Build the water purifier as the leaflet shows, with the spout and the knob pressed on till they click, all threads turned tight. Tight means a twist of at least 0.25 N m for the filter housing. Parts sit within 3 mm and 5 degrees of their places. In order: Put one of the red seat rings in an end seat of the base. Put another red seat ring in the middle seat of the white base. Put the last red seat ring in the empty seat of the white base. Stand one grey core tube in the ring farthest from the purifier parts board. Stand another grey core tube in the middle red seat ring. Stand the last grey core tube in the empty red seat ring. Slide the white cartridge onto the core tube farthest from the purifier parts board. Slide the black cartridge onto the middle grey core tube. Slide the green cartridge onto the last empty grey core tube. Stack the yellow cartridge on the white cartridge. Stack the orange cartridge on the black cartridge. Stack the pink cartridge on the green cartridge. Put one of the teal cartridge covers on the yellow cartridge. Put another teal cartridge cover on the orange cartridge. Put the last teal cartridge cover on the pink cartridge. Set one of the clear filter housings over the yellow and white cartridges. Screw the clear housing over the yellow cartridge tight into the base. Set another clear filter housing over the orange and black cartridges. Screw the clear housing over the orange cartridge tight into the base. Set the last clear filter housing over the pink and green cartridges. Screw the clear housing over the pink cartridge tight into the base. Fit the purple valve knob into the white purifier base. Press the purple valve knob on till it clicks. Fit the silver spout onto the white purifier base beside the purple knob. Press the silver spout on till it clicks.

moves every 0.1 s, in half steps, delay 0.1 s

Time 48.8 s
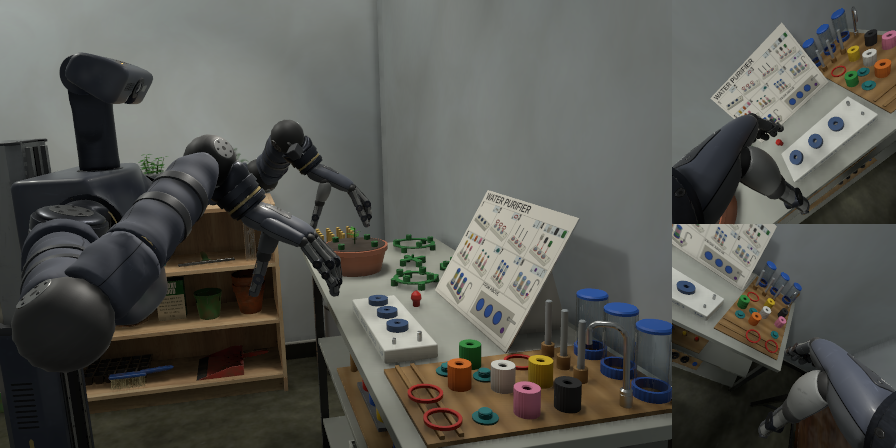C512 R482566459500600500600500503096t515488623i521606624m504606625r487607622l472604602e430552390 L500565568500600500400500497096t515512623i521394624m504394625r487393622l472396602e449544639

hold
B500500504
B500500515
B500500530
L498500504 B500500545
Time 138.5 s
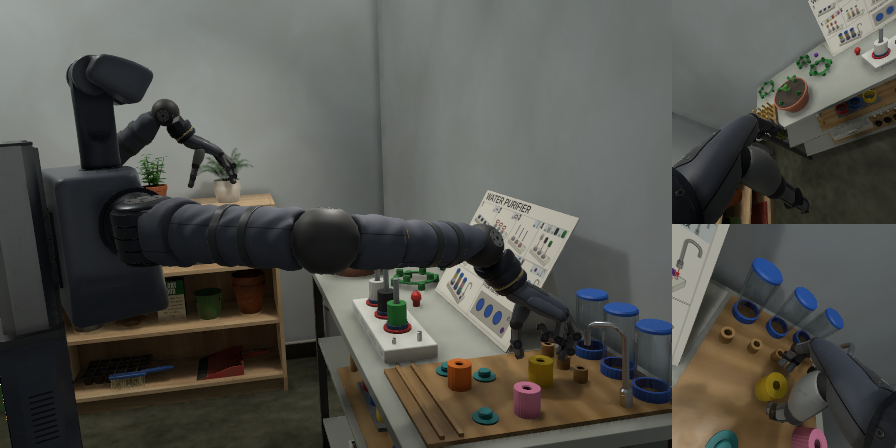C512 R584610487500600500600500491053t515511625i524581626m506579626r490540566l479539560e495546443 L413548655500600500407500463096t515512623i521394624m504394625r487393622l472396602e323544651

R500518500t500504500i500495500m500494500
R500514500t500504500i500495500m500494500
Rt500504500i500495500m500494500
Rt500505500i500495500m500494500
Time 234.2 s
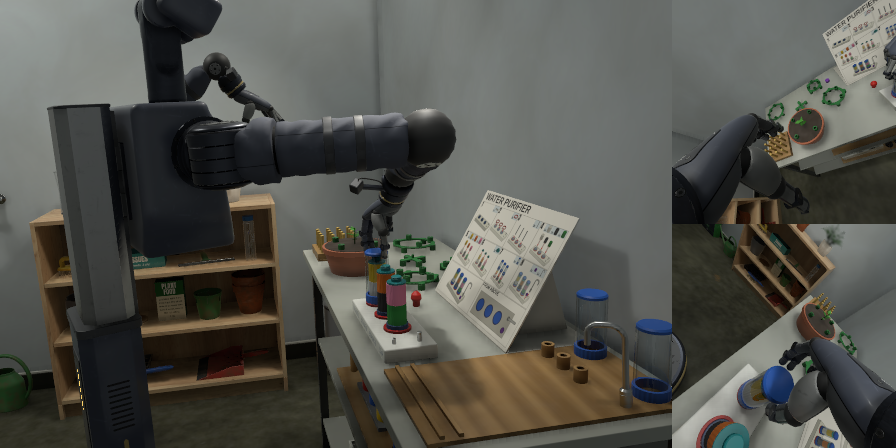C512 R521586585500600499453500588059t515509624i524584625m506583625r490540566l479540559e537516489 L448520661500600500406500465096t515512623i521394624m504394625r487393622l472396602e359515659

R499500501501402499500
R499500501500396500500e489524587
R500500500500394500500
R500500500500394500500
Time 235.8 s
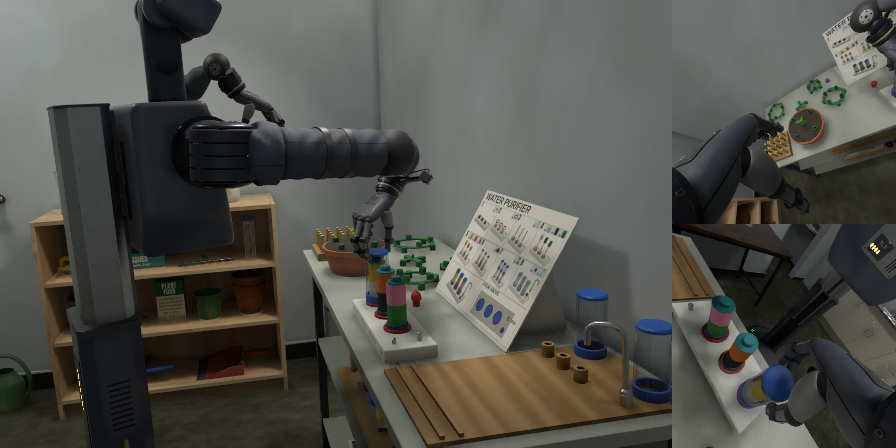C512 R520586586500600500421500438055t515511624i524581625m506581625r490540566l478539560e526524529 L448520661500600500406500465096t515512623i521394624m504394625r487393622l472396602e359515659

R501504499500510500500t500504500i500501500m500495500e503496497
R503504500500514500500i500498500m500498500
R501502501500522500500t501510499i499495499m500496499r500500498l501501498
R500504500501554499500t502516498i499490499m500492498r500500497
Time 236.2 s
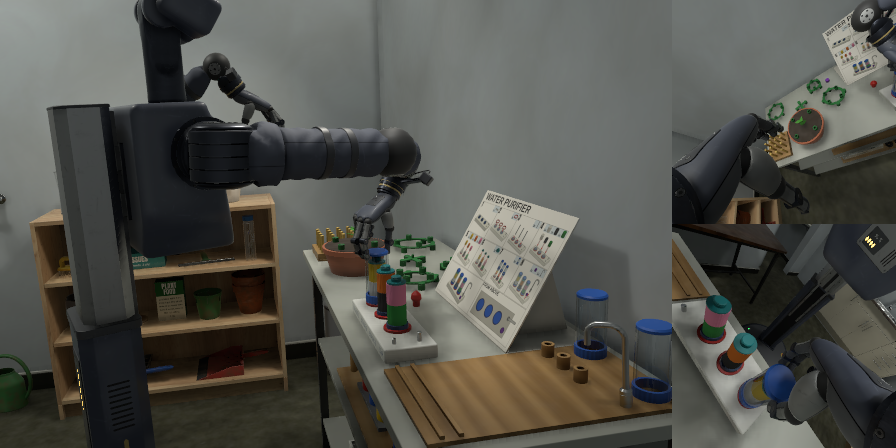C512 R521586586500600500417500445051t514514624i524581625m506579626r490540566l478539560e526524528 L448520661500600500406500465096t515512623i521394624m504394625r487393622l472396602e359515659

R501504499501586499500t502516498l501501497e532506431
R501502499501604501500t502517497i499490499m500491498r500500497
R501502499501608501500t502518497r500500497l501500498e533500398
R500502500501608501500l500500498
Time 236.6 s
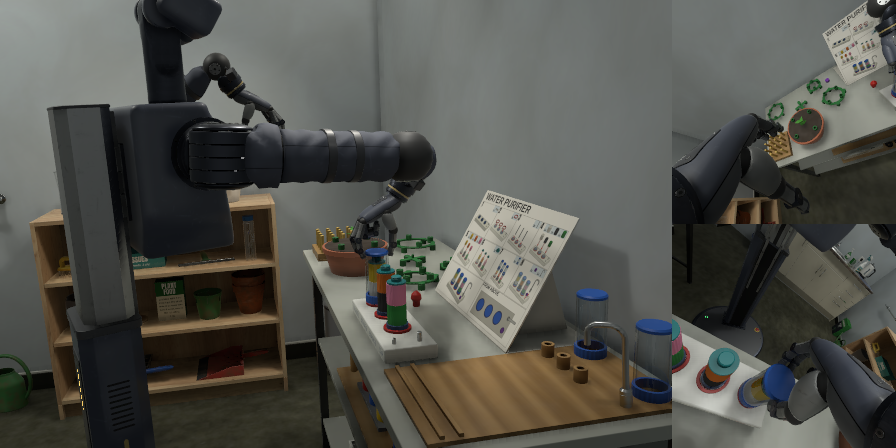C512 R521587586500600500400500504049t515515624i524579625m506578625r490540562l479540556e532525516 L448520661500600500406500465096t515512623i521394624m504394625r487393622l472396602e359516659

R499502499500608500500r500500497l500500498
R499502499500606500500e514474410
R499502499501602501500r500501497l500501498
R497502500503588500500
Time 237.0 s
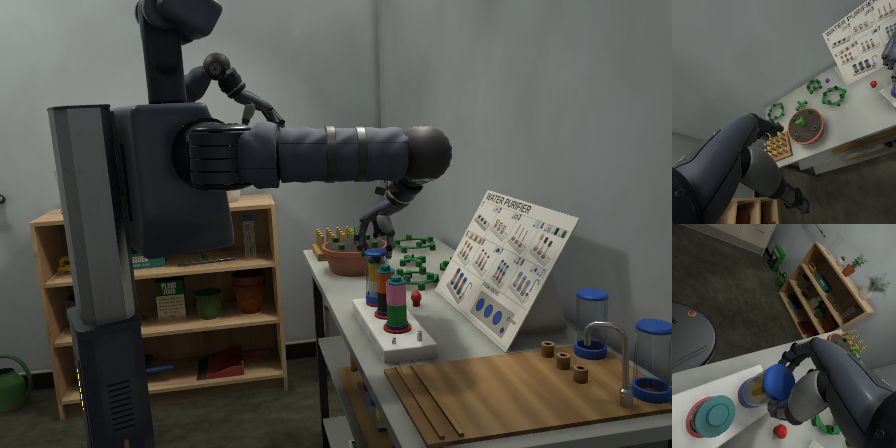C512 R521587586501600499431501573049t514515624i524579625m506578625r490540559l479540554e536523496 L448520661500600500406500465096t515512623i521394624m504394625r487393622l472396602e359516659

R497502500503574500500e498436477
R499502501500564500500t504518497r500501498l500501498
R497502500500558500500
R497502500500554500500e496464504
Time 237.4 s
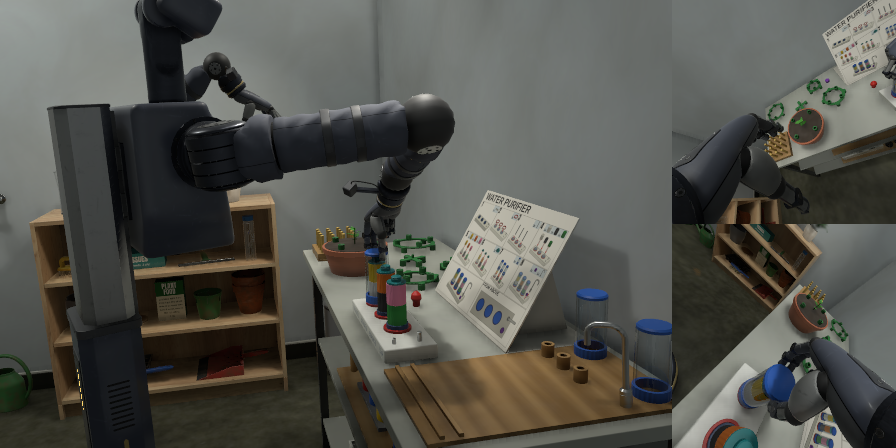C512 R521587585500600500478500598049t514514624i524578625m506577625r490541557l478541552e536510489 L448520661500600500406500465096t515512623i521394624m504394625r487393622l472396602e359515659

R496502501500554500500t504519497r500502499
R496502501500556500500
R496502501500564500500
R496502501500578500500
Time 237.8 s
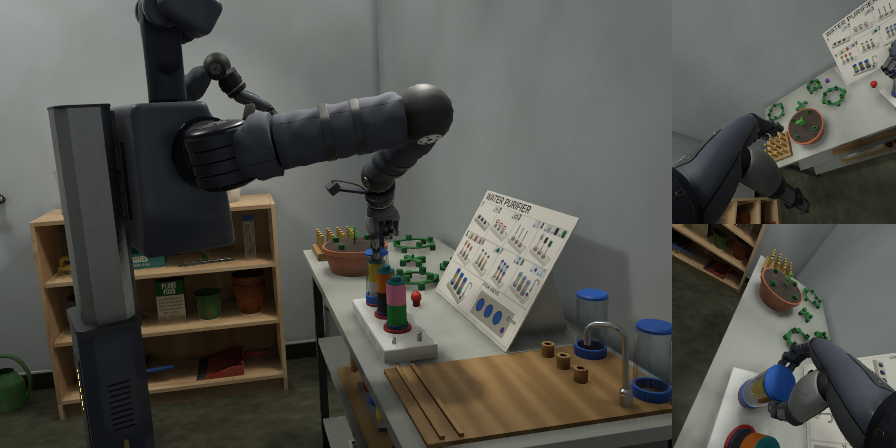C512 R521587585500600500518500598049t513514624i524578625m506577625r490543556l478542551e536506490 L449520661500600500406500465096t515512623i521394624m504394625r487393622l472396602e359515659

R497502503499592499500
R497502503499602499500e498526569
R497502503499602499500t506519497
R497502505499586499500
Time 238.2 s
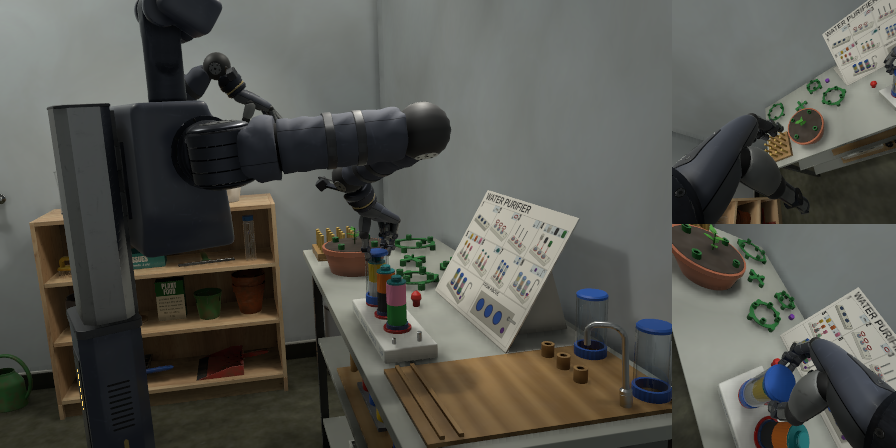C512 R521587585499600500576500565049t513514624i524578625m506577625r490543556l478542551e536513497 L449520661500600500406500465096t515512623i521394624m504394625r487393622l472396602e359515659

R498500504499568499500e486518566
R498500504499558499500
R498500504499558499500
R498500504500558500500t508519497e484514552
